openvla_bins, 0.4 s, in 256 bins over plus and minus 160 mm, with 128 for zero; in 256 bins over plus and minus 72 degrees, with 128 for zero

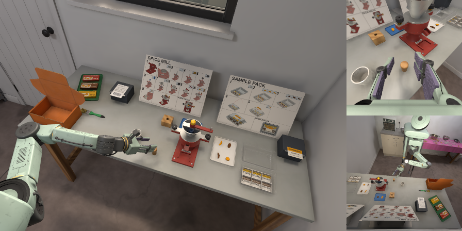R -119 141 1060, 65 9 76, 53 66 -53, 50. Base. Camera 1004, 7 -67 -74

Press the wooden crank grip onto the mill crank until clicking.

138 146 158 129 129 128 106 128 128 128
